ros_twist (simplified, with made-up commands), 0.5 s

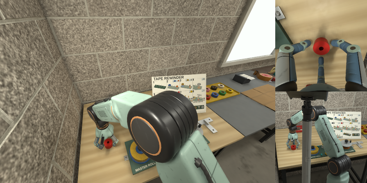R 412 354 20, 0 -1 -100, 46 89 -1, 64, tips 0 -40 146, 34 20 146, -35 20 146. Base. Camera 66 205 619, 81 -5 -58, -6 -100 0

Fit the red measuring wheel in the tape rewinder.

twist: {linear: {x: 0.000, y: 0.000, z: -0.009}, angular: {x: 0.00, y: 0.00, z: 0.00}}
gripper: {position: 0.062}
thumb: {thumb_x: 0.000, thumb_y: 0.004, thumb_z: 0.000}
index: {index_x: -0.005, index_y: -0.004, index_z: 0.000}
middle: {middle_x: 0.003, middle_y: -0.002, middle_z: 0.000}
cmd_vel: {linear: {x: 0.000, y: 0.000}, angular: {z: 0.000}}
